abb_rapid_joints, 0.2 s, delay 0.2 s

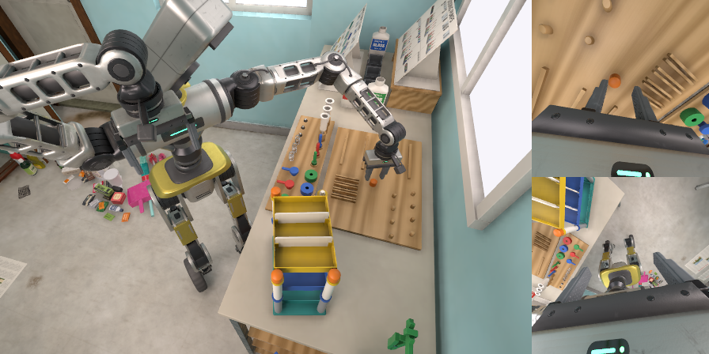R joints 156 26 -106 99 -30 98 -112, 281 -74 499, 0 0 -100, 0 -100 0, 110. L joints 78 85 -100 81 93 -69 -31, 359 556 74, 0 -1 -100, -45 -89 1, 44. Torso joints 467. Base. Camera 737 -102 929, -54 30 -78, 52 85 -4
T_ROB_R: MoveAbsJ [156.0,25.7,-106.2,98.6,-30.4,98.0,-111.6], vmax, fine, tool0;
T_ROB_R: g_MoveTo 110.0;
T_ROB_L: MoveAbsJ [78.1,85.0,-99.8,80.9,92.9,-68.7,-31.1], vmax, fine, tool0;
T_ROB_L: g_MoveTo 43.6;
Set_torso [466.6];
Set_base [0.0,0.0,0.0];

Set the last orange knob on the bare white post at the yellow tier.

T_ROB_R: MoveAbsJ [155.9,25.7,-106.3,98.9,-30.5,97.7,-111.5], vmax, fine, tool0;
T_ROB_L: MoveAbsJ [80.5,83.6,-104.8,77.5,94.1,-66.2,-33.8], vmax, fine, tool0;
Set_torso [468.3];
Set_base [0.2,0.0,0.0];
